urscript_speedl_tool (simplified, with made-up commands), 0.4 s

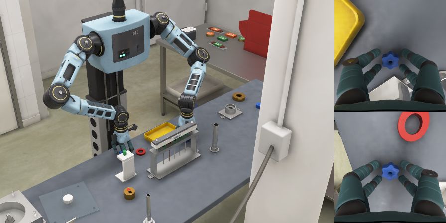R -211 1247 1643, 0 100 0, 67 0 -74, 39, tips 19 -28 131, 19 27 131, -19 26 131, -19 -26 131. L 100 1246 1765, 0 100 0, 100 0 -5, 40, tips 19 29 131, 19 -27 131, -19 -27 131, -19 28 131. Base. Camera 1269, 0 52 85, 100 0 0

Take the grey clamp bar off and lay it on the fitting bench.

right: speedl(in_tool([0.001, 0.001, -0.026, 0.00, 0.00, 0.00]), a=5)
right: rq_move(159)
right: set_thumb([0.001, 0.007, -0.001])
right: set_index([0.000, -0.003, 0.000])
right: set_middle([0.000, -0.005, 0.000])
right: set_ring([0.000, 0.007, 0.001])
left: speedl(in_tool([0.000, 0.001, -0.026, 0.00, 0.00, 0.00]), a=5)
left: rq_move(142)
left: set_thumb([0.000, -0.007, 0.001])
left: set_index([0.000, 0.004, 0.000])
left: set_middle([0.000, 0.004, 0.000])
left: set_ring([0.000, -0.005, 0.000])
set_base([0.000, 0.000, 0.000])
